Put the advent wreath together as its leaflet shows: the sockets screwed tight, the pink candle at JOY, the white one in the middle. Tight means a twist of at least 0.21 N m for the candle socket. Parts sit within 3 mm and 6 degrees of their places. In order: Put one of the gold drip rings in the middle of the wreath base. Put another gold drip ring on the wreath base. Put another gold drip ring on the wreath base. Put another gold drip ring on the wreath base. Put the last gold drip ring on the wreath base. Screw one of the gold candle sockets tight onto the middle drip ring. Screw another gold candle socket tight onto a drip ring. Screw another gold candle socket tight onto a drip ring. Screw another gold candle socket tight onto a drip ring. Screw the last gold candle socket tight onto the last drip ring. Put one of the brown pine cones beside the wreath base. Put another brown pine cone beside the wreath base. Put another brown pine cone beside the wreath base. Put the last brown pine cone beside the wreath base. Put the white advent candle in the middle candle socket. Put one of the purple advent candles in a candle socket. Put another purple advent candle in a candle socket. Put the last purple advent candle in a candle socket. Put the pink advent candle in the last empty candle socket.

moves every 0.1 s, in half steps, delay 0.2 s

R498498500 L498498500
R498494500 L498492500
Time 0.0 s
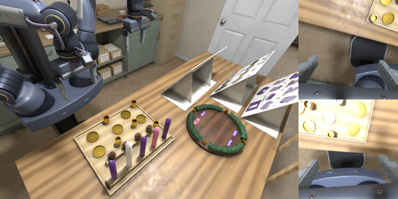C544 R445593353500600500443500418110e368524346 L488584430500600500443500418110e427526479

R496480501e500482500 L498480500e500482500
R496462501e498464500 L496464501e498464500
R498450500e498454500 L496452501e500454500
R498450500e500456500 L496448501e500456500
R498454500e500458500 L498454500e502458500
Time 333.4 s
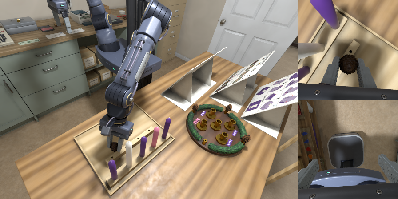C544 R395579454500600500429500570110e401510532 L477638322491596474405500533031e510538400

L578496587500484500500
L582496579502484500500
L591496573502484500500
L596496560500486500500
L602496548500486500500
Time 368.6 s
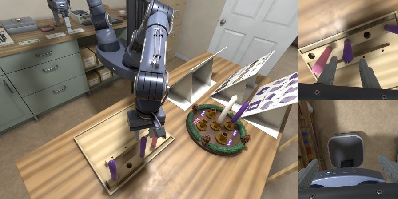C544 R395579454500600500429500570110e401510532 L504620323500600500404499472040e511540399

L501538504
L499522504
L499506502
hold
hold
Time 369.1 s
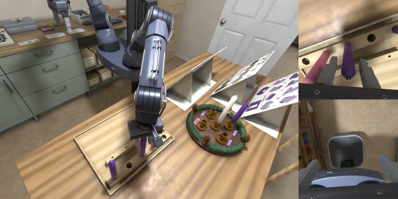C544 R395579454500600500429500570110e401510532 L504630323500600500404500471040e511544396

hold
L500496502498500500460
hold
hold
hold
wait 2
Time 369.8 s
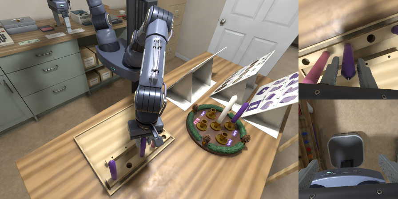C544 R395579454500600500429500570110e401510532 L504630323500600500404499471026e511544397

hold
hold
L499484502
L499470502
L501458504
L501456504
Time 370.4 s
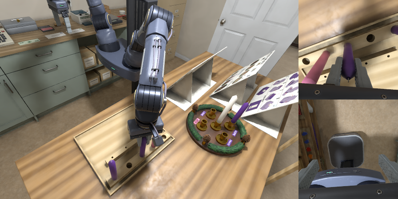C544 R395579454500600500429500570110e401510532 L504628323500600500404500471021e511543397

L501470504
Le506502499
hold
hold
L512464506
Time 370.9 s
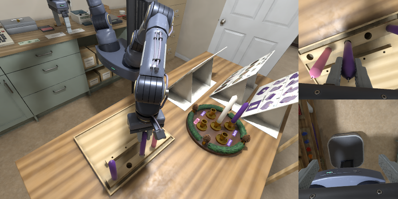C544 R395579454500600500429500570110e401510532 L504621323500600500404500471021e511541399

L529434510
L564440518
L594468525
L611486528
L612492530
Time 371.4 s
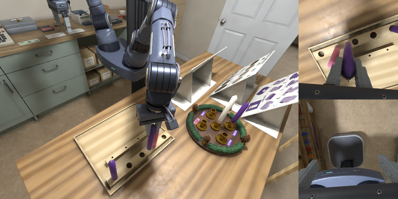C544 R395579454500600500429500570110e401510532 L513612325500600500404499471021e514538402

L605494535501500498500
L605494543
L601494555
L597494564
L589494572
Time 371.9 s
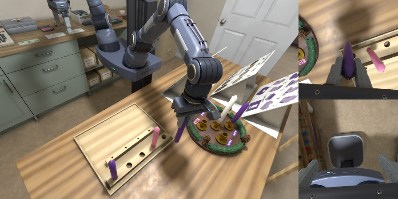C544 R395579454500600500429500570110e401510532 L542610334500600500404500471021e523535408

L586494577
L585494581
L582494579
L582494579
L583494581e520488532
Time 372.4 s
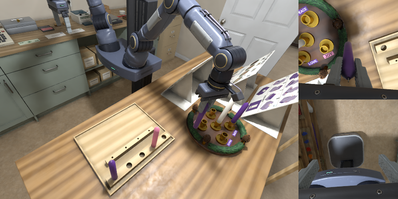C544 R395579454500600500429500570110e401510532 L566609354500600500404500471021e529529419

L582494579e521492530
L582494579
L582494579
L577498575
L559514558
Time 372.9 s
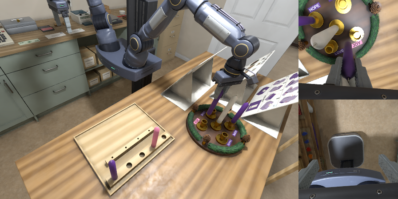C544 R395579454500600500429500570110e401510532 L588609374500600500404500471021e534526427

L535526535
L514520515
L504508507
hold
hold
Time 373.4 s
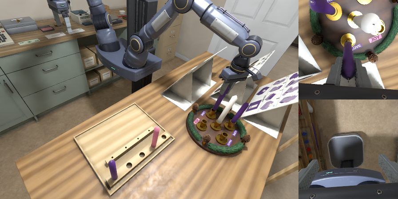C544 R395579454500600500429500570110e401510532 L599613385500600500404500471021e539528428

hold
L498504500
L496512501
L496518501
L499516502
hold
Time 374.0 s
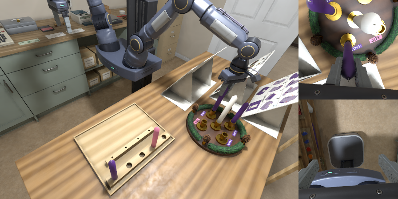C544 R395579454500600500429500570110e401510532 L598615385500600500404500471021e539528428

L499502502
hold
hold
L500510502
L500522502
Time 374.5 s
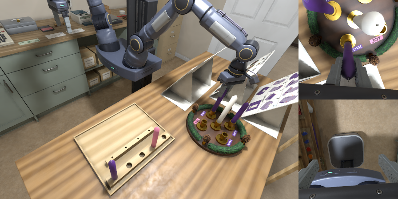C544 R395579454500600500429500570110e401510532 L598617385500600500404500471021e539529428

L499524502
L500514502
hold
hold
hold
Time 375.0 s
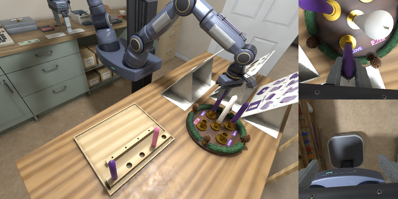C544 R395579454500600500429500570110e401510532 L598621385500600501404500471021e540530427

L499502502498500500519
hold
hold
hold
hold
hold
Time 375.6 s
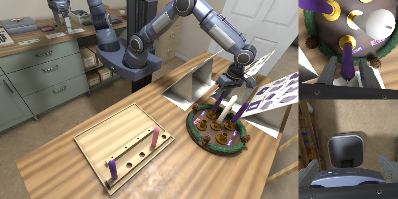C544 R395579454500600500429500570110e401510532 L598621385500600500404500471040e541530427

L500498502
hold
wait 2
L499488502
L499476502
L499466502
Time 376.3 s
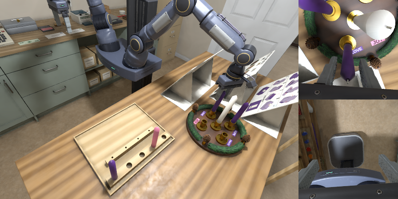C544 R395579454500600500429500570110e401510532 L598621385500600500404500471040e541530427

L500456502
L500430502
L498402500498504499500
L491390496496506499500
L479396488496506499500
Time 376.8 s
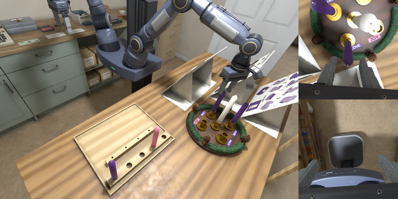C544 R395579454500600500429500570110e401510532 L598608384500600499404500471040e538528429

L454418470496506499500
L429446453496506499500
L415482444496506499500
L410504439496506499500
L407514437496506499500
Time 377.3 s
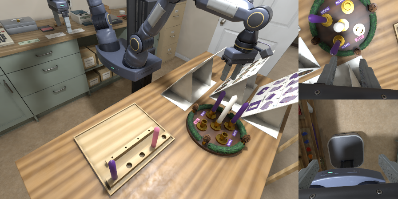C544 R395579454500600500429500570110e401510532 L587587376501600495403500477040e530521432

L407516437496506499500
L408516439496506501500
L410516441496504501500
L410516441496504499500e499506488
L405516438494506499500
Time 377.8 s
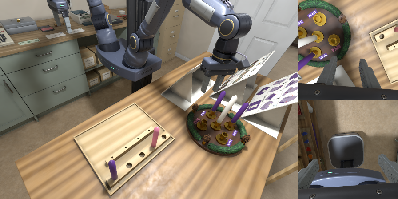C544 R395579454500600500429500570110e401510532 L563591359502600492402500482040e525519432

L408516439
L410516439496504501500
L407518437496506501500
L410516439494506499500
L410516441494506499500
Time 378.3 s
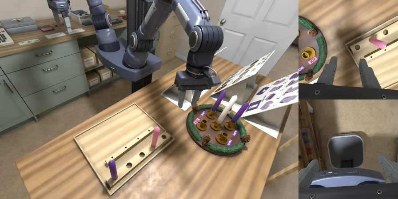C544 R395579454500600500429500570110e401510532 L539596342502599489401500486040e524522425

L410514441
L410516441496504501500
L410516439496506501500
L410516441496506499500
L410516441494506499500
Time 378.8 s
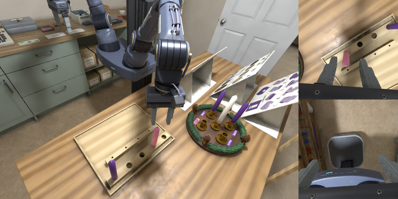C544 R395579454500600500429500570110e401510532 L514601325501599485400500491040e519529412

L410516441
L410516441496504501500e452562441
L410516439494506499500
L417518443494506499500
L437528459
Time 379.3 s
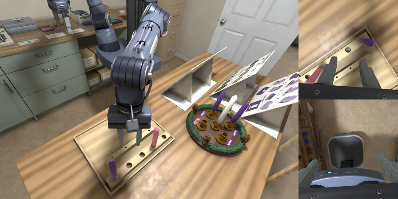C544 R395579454500600500429500570110e401510532 L490606308501598482400500495040e508542397

L466534479496504501500
L486524493
L498506500
hold
hold
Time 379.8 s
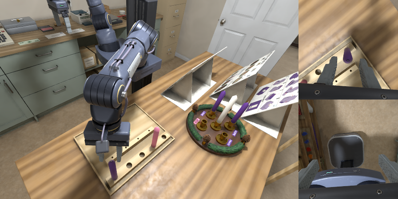C544 R395579454500600500429500570110e401510532 L479613299500598479400500499040e497555388

hold
L499522504
L499544504
L501556504
L500552502500500500500
L500548502
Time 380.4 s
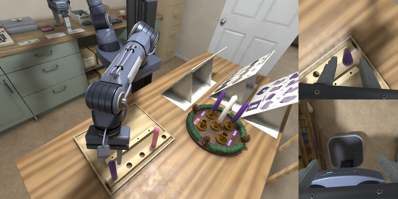C544 R395579454500600500429500570110e401510532 L479620299500598479400500499040e498555388

L501540504
L501522504
hold
hold
hold
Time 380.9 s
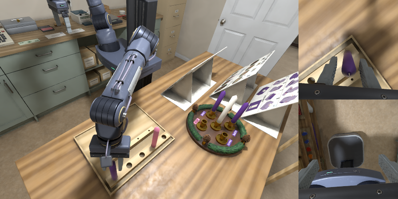C544 R395579454500600500429500570110e401510532 L479630299500598479400500499040e499559387

hold
hold
L499496504
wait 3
L499498502500500500460
hold
hold
L501496504
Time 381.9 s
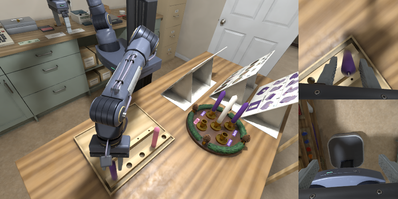C544 R395579454500600500429500570110e401510532 L479630300500598479400500499040e499559387

hold
hold
hold
hold
L501484504
L501468504
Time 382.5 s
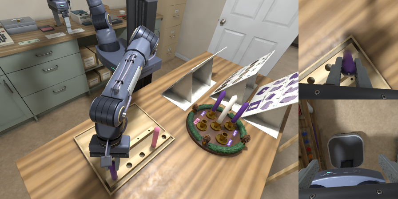C544 R395579454500600500429500570110e401510532 L479630300500598479400500499021e499559387

L499456502
L499456502
L500468502
hold
hold
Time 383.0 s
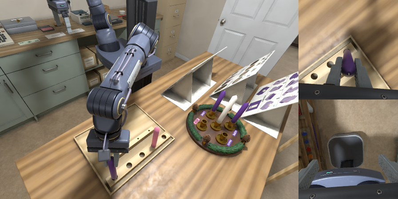C544 R395579454500600500429500570110e401510532 L479622300500598479400500499021e498556388

hold
hold
L532492521500490500500
L562486539500480500500
L586480552500474500500
L591480555500472500500
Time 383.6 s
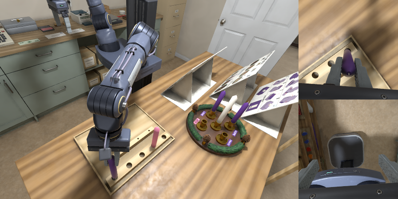C544 R395579454500600500429500570110e401510532 L481621301501598479400500496021e500554389

L593480556500470500500e552450546
L593480556500470500500
L593482556502472500500
L593480554502472500500
L593480556500470500500
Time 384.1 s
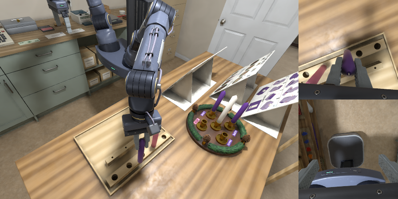C544 R395579454500600500429500570110e401510532 L505617314506598479404500471021e513538401

L593480556500470500500
L593482556500472500500
L593482556500472500500
L591480555500472500500
L592480552502470500500
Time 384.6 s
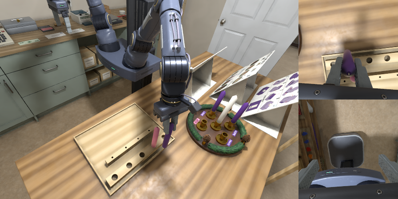C544 R395579454500600500429500570110e401510532 L530612329511598482416500446021e520529413

L595482548502470500500
L600482540500472500500
L600480532500472500500
L603480527500470498500
L605482521500470498500e530520489
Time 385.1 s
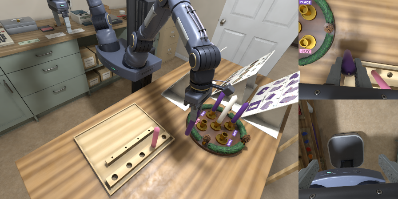C544 R395579454500600500429500570110e401510532 L555608341515598486433500426021e524525420

L606482514500472500500
L607482510500472500500
L605486509500470498500
L599504510500466498500
L586526509498466500500
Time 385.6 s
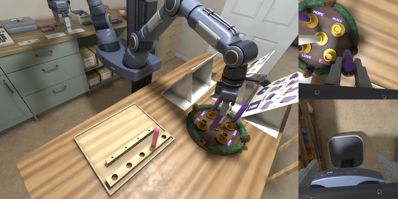C544 R395579454500600500429500570110e401510532 L583603346518598491455500411021e532532417

L553542506498472500500
L522544505500480498500
L503526505500490498500
L499508502
L500498502
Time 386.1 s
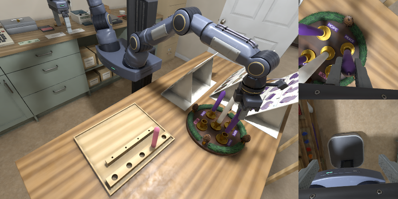C544 R395579454500600500429500570110e401510532 L601611347520598496480500402021e540544410

hold
hold
hold
L499504502
L500512502
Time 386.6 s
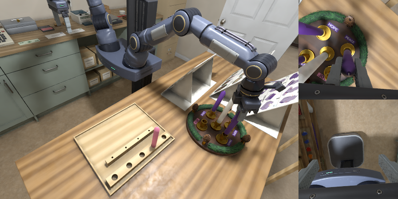C544 R395579454500600500429500570110e401510532 L601612347521598496481500402021e540544410

L500516502
L500516502
L499510502
hold
hold
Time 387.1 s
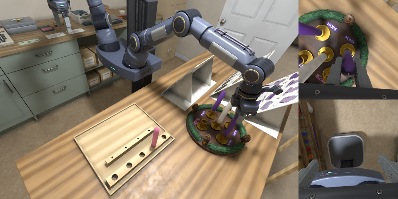C544 R395579454500600500429500570110e401510532 L601616347521598496481500402021e540545409

hold
L501510504
L501522504
L500524502
L499514502
hold
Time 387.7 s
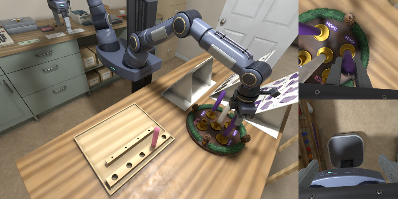C544 R395579454500600500429500570110e401510532 L601619347521598496481500402021e540546409

hold
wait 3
L500500502
hold
hold
L501500504500500500519
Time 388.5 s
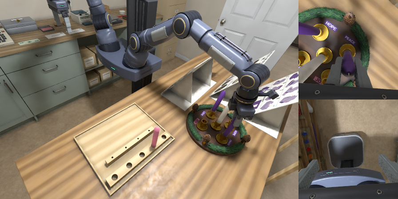C544 R395579454500600500429500570110e401510532 L601621347521598496481500402021e540546409

hold
hold
hold
L500498502
hold
hold
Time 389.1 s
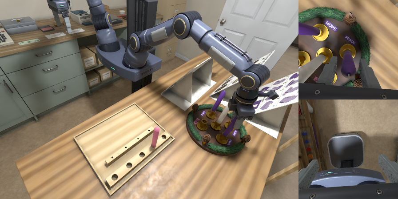C544 R395579454500600500429500570110e401510532 L601621347521598496481500402040e540547408

hold
L499488502
L499478504
L499466504
L497454505
L485434506501504504500
L468420512501508506500
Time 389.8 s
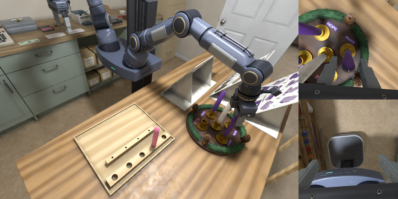C544 R395579454500600500429500570110e401510532 L601616347521598496481500402040e540546409

L438438523502510508500
L411472531502510508500
L394494531502508508500
L389504526501508506500
L392508511501508506500
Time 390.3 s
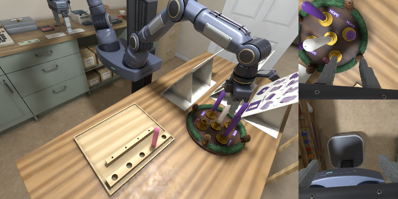C544 R395579454500600500429500570110e401510532 L586603351515599496474500403040e533534415

L391508499502508508500e478476521
L394508484504508507500
L397508473504508507500
L395508465502510508500
L397508464501508506500
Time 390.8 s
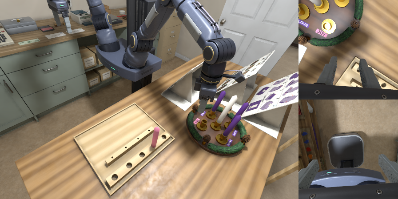C544 R395579454500600500429500570110e401510532 L557605350509600497467500406040e525524423

L397506464501508506500
L395508463502508508500
L401508463501508506500
L406510464503508505500
L429520476501508506500
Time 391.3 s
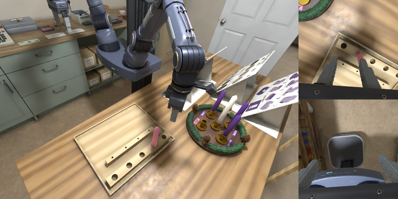C544 R395579454500600500429500570110e401510532 L530608340503600499460500408040e520526417

L460532489501506504500
L485522497
L496506501
hold
L501498504
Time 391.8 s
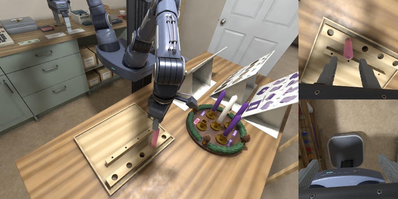C544 R395579454500600500429500570110e401510532 L517614334500600500455500411040e517531409

hold
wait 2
L501520504500500502500
L500544502
L500556502e509518484
L499554502e509518484
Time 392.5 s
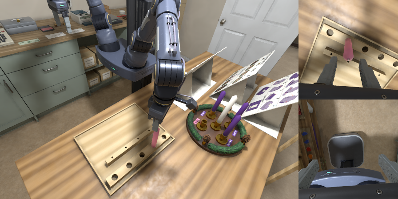C544 R395579454500600500429500570110e401510532 L517617335500600500455500410040e517531409

L499546504
L499538504
L500522502
L500506502
hold
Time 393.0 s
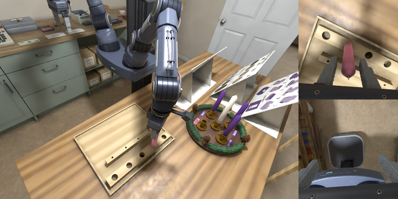C544 R395579454500600500429500570110e401510532 L517630335499600500455500411040e518536405

hold
hold
L499498502500500500460
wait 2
L501496504
hold
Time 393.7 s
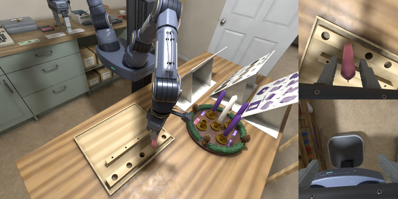C544 R395579454500600500429500570110e401510532 L516630334500600500455500411040e518536405

hold
hold
hold
L500484502
L500470502
L499458502
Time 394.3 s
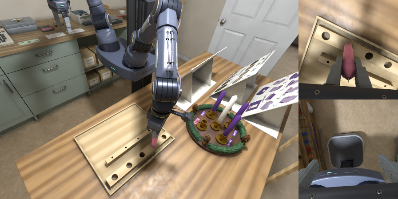C544 R395579454500600500429500570110e401510532 L517630335500600500455500411021e518536405

L499454504
L501468504
hold
L500498502
hold
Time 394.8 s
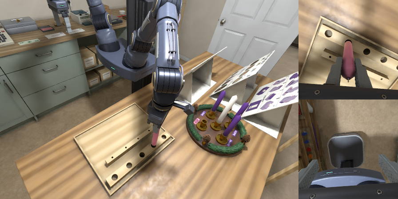C544 R395579454500600500429500570110e401510532 L517621335500600500455500411021e518533407

L505496505
L533490519
L565484534500502500500
L586480544
L595478548500502500500
